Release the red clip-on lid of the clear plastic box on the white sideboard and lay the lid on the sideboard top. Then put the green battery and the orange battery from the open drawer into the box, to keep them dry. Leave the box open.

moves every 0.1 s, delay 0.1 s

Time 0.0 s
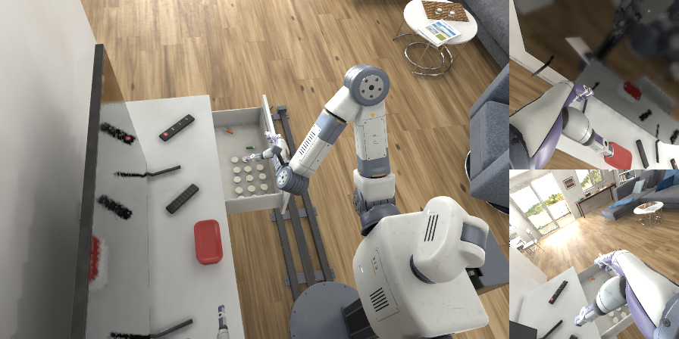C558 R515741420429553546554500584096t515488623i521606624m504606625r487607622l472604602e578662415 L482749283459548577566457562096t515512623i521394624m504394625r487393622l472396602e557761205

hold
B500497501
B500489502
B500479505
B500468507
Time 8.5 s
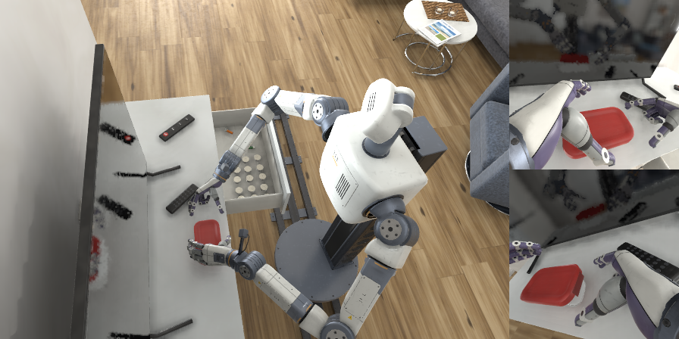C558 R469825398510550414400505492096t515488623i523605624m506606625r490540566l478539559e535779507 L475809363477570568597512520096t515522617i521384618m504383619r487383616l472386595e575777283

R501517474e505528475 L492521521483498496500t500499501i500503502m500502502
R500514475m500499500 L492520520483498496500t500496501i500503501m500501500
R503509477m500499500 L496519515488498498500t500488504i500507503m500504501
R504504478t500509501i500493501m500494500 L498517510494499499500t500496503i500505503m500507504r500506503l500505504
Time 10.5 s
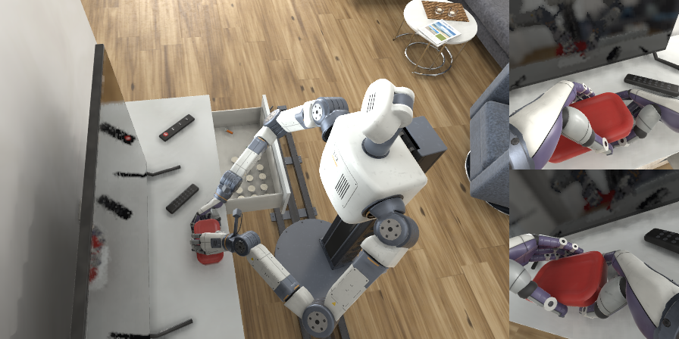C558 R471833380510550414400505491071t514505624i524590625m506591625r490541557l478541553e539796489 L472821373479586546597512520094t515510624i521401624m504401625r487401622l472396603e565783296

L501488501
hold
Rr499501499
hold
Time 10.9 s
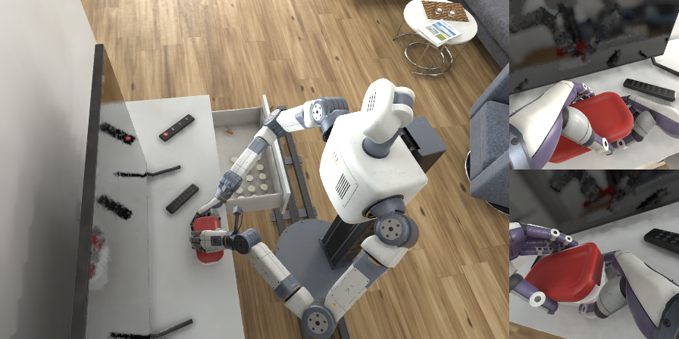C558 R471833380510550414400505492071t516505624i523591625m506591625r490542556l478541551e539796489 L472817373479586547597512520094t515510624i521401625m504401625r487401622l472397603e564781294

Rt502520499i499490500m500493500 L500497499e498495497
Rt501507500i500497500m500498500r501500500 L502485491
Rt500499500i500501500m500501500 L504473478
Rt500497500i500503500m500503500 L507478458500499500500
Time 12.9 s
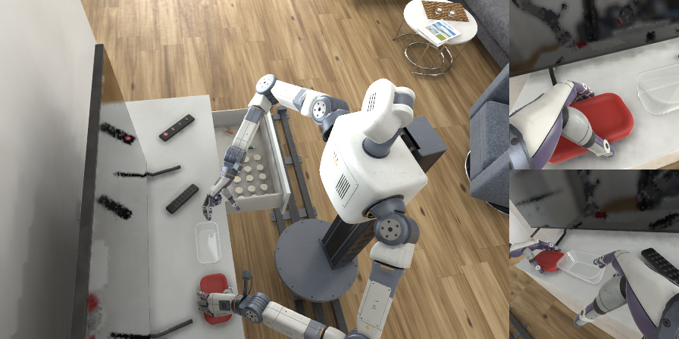C558 R486817394528564428407500463096t516487623i523605625m506606626r490540566l478539560e529768511 L482834323478586546597513522096t517514622i521398625m504399625r488398621l474396602e587771273

Lt499512492i500489495r500489496l498492494
Lt499506496i500493496m500493497l499495496
Lt497497502
Rm500499500 Lt499494504
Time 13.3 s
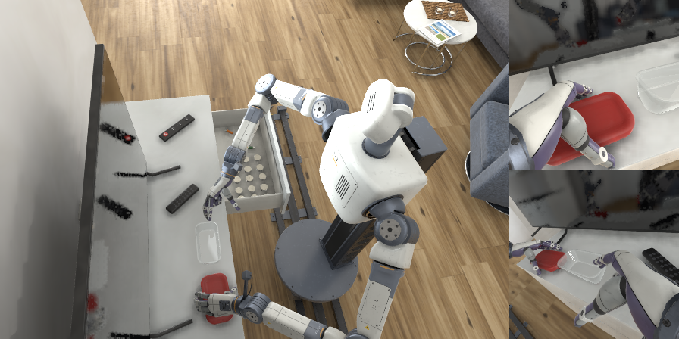C558 R486817394529564428407500463096t516487623i523605625m506606626r490540566l478539560e529767511 L482835324479586546597512523096t514523616i521389622m504387621r488386618l473391599e587771273

Ri498501499m499483499 Lt498496502l499497498
Ri495501499m499456487 Lt502499500
Ri493502499m500444463
Ri494503498m501461455 Ll499500500
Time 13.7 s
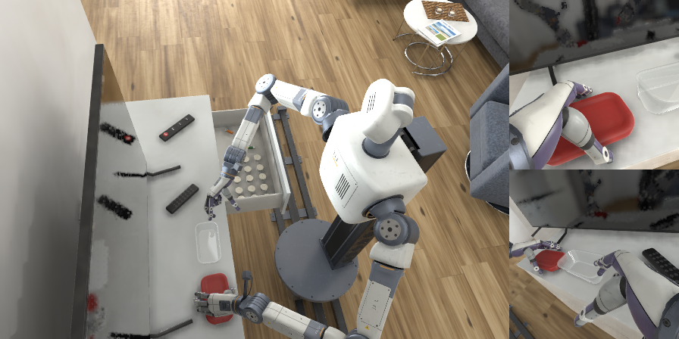C558 R486817394529564428407500463085t516487623i520602625m505571618r490540566l478539560e529767511 L482834324479586546597512523096t514519619i521389622m504387621r488386618l472388597e587771273

Rm501484469 Ll500501500
Ri499502499
Rm500499494
hold
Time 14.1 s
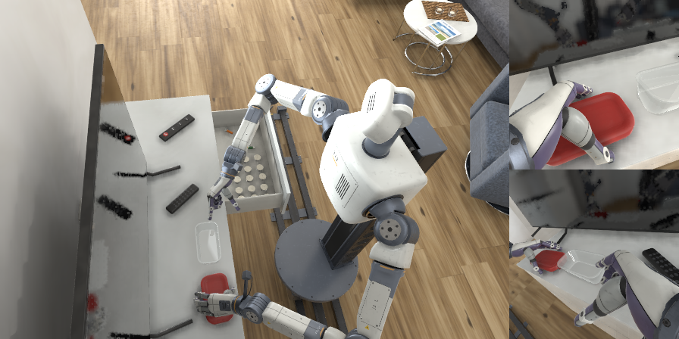C558 R486817394528564428407500463071t515487623i515602625m506544579r490540566l478539560e529767511 L482834324479586546597512523096t515519619i521389622m504387621r488386618l472389597e587771273

Ll500500501
R502503509503503498500t500514502i500490501 L500494499
R507511531509510495500t500517502i500488501 L501477497
R512519552514516492500t500514501i500489500 L502461493502499501500
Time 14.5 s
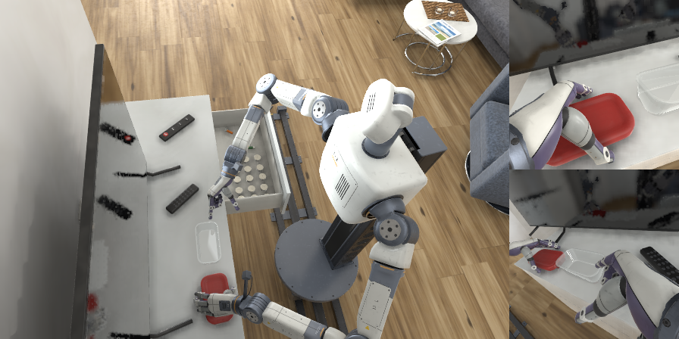C558 R486818397528565429406503466060t516495625i515596626m506544575r490540566l478539560e529767511 L482833323479586546597512523096t515519619i521389622m504387621r488386618l472389598e587771273

R514522561516519491500t500509499i500491499 L506455488506498503500
R513522560517519491500t500510499i500490499 L508464487508497504500
R512523559518520491500t500512500i500488500 L505481491
R512523559517520491500t500512500i500487500 L501495497
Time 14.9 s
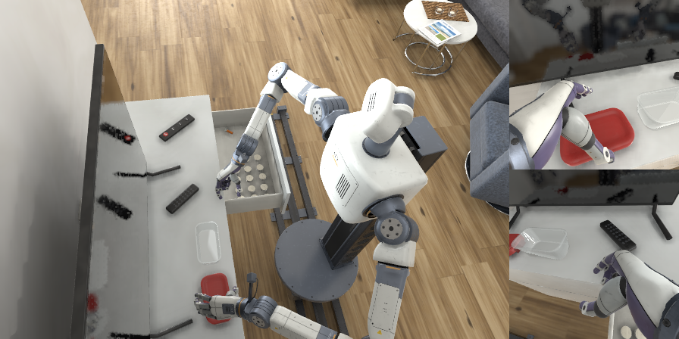C558 R491827421519577440402519494038t516510624i515582625m506544575r490540566l478539560e541761522 L484817319474582551595514527096t515519619i521389622m504387621r488386618l472389598e593763267

R512524560517520491500t500510500i500489500
R512523561518519490500t500508500i500495500
R513523560518519490500t500502500i500497500
R512523559517519490500t500502500
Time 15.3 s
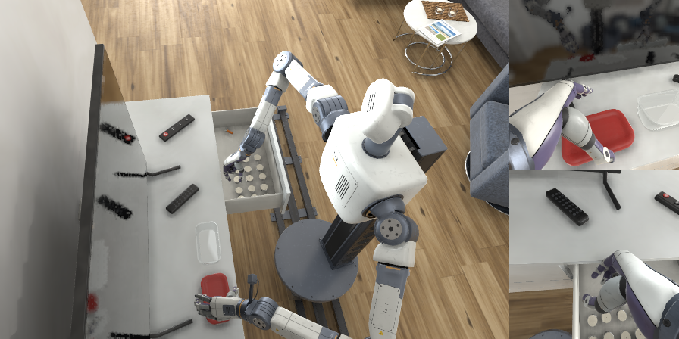C558 R496837446515588455408529527020t515523624i515571625m506544575r490540566l478539560e546751527 L484816319474581552595514527096t515519619i521389622m504387621r488386618l472389598e594763267

R512524559517520491500t500503499i500495499m500500499
R512524560518520491500t499502500i499499500
R512525561518520490500t500506499i500494499r500500499l500500499
R512525560517519490500t500499500i500501500m500500501r500501500l501500500
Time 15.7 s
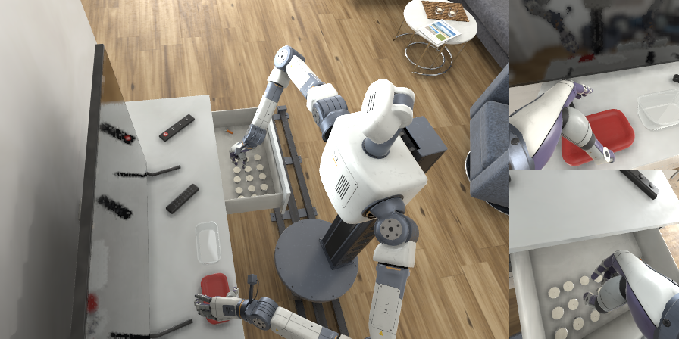C558 R502848475517595475427530561015t515526624i515568625m506543574r490540566l478539559e547745529 L484816319474581552595514527096t515519619i521388622m504387621r488386618l472389598e594763267

R514526558517519490500r500500501
R516527556517519490500t500497501r500500501
R518529555517520489500
R520531555518520489500
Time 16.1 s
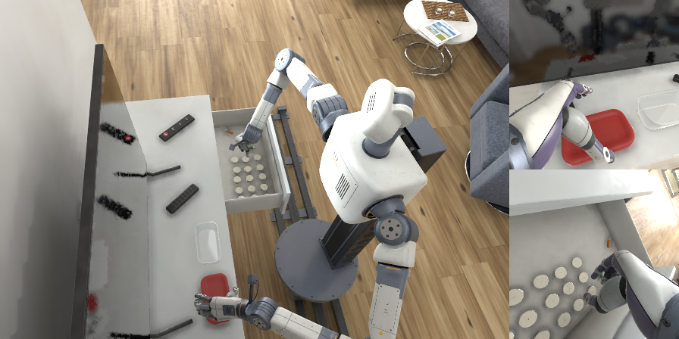C558 R507857496525596489448523582017t515524624i516569625m506544575r490540566l479539560e547748528 L484816319474581552595514527096t515519619i521388622m504387621r488386618l472389598e594763267

R521532552517520490500
R523534550517520490500
R524535551517520489500
R521529542514516491500
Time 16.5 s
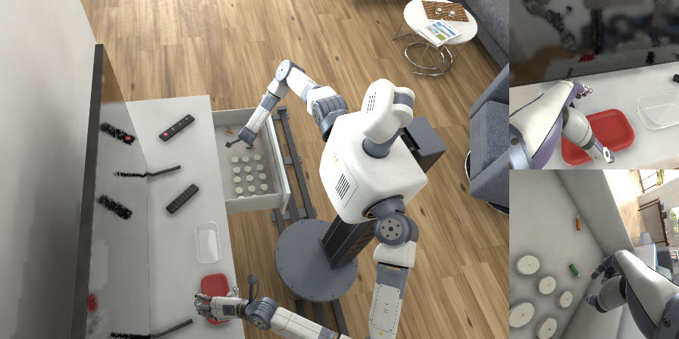C558 R517871518538592503476507597018t515524625i516569625m506544575r490540566l479539560e549760525 L484816319474581552595514527096t515519619i521388622m504387621r488386618l472389598e594763267

R512517524508509495500
hold
hold
R500499499500500500500
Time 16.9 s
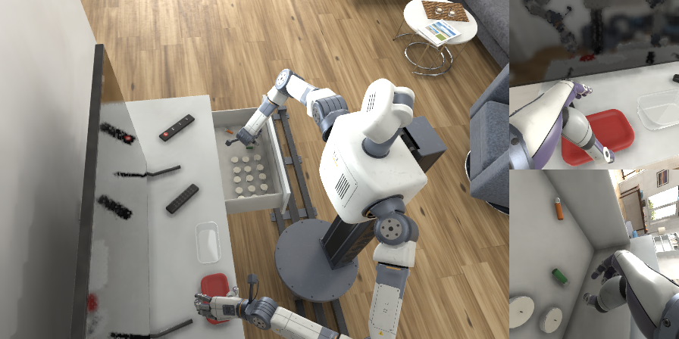C558 R522876527545589507488499599018t515524625i516569625m506544575r490540566l479539560e550768521 L484816319474581552595514527096t515519619i521388622m504387621r488386618l472389598e594763267

hold
R499501500
R494506500
R488513499
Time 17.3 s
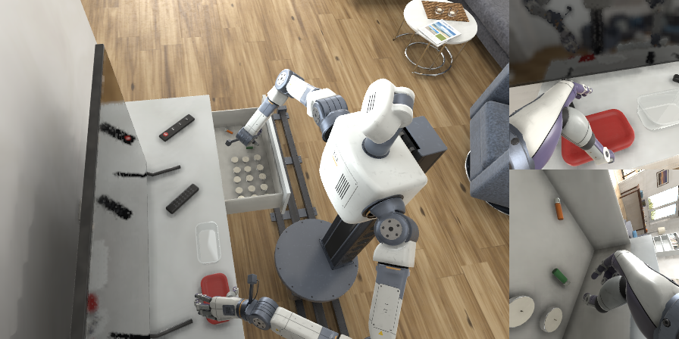C558 R521877527545589507488499599018t515524625i516569625m506544575r490540566l479539560e549769521 L484816319474581552595514527096t515519619i521388622m504387621r488386618l472389598e594763267

R484517498
R483518498
R488520499
R495521500
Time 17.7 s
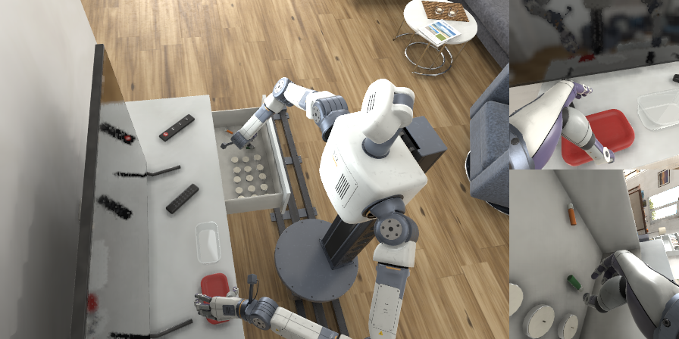C558 R515885526545589506488499599018t515524625i516569625m506544575r490540566l479539560e547777514 L484816319474581552595514527096t515519619i521388622m504387621r488386618l472389598e594763267

R499518500
R500514500
R500508500
hold
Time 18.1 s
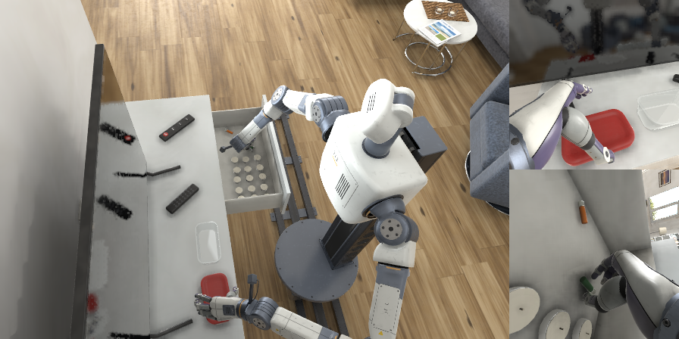C558 R515890526545589507488499599018t515524625i516569625m506544575r490540566l479539560e546782511 L484816319474581552595514527096t515519619i521388622m504387621r488386618l472389598e594763267

hold
Rt500505500i499498501
Rt500506500i499497501
Rt501507500i500495500
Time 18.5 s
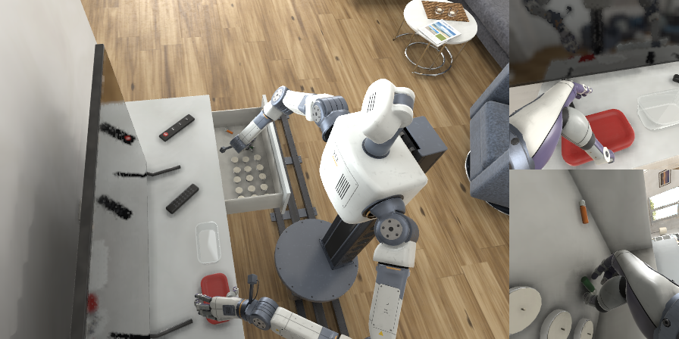C558 R515891526545589507488499599014t514527625i515568626m506543575r490540566l479539560e546782510 L484816319474581552595514527096t515519619i521388622m504387621r488386618l472389598e594763267

Rt501506500i501493500
Rt501506500i501493500
Rt501506500i501494500
R500501500t500506500i500493500
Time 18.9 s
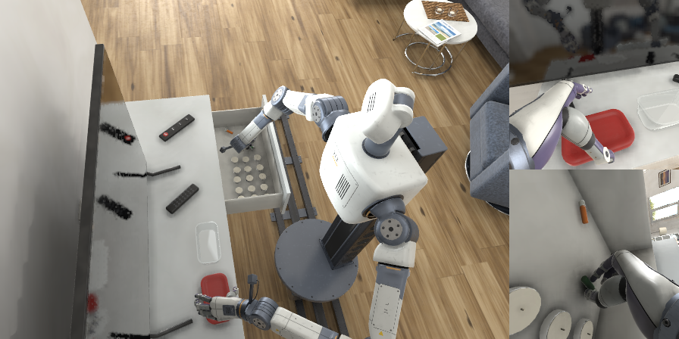C558 R515890527545589507488499599004t515534625i516561626m506543575r490540566l479539560e546782510 L484816319474581552595514527096t515519619i521388622m504387621r488386618l472389598e594763267

Ri500492499
Rt501504498i501494498m500500499r500500499
Rt502509496i502491496m500500497r500500497l500500498
Rt501508497i501493497
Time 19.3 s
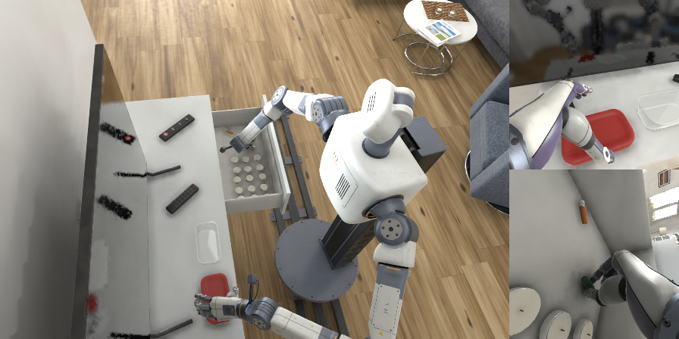C558 R515890527545589507488499599002t515534625i516559626m506544573r490540565l479539559e546782510 L484816319474581552595514527096t515519619i521388621m504387621r488386618l472389598e594763267

Rt501508498m500500497r500500497l500500497
Ri501492498m500500497r500500497
Rt501507498m500500497r500500497l500500498
Rt501508498m500500497r500500497l500500498
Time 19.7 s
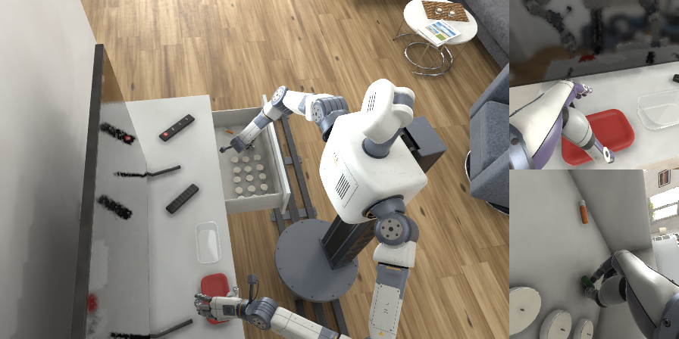C558 R515890526545589507488499599002t515535624i516559626m506544570r490540561l479539556e546782510 L484816319474581552595514527096t515519619i521388621m504387621r488386618l472389598e594763267

Rm500500497l500501498
Rm500500497r500501498l500501498
R500500500m500500497l500501498
R500498500
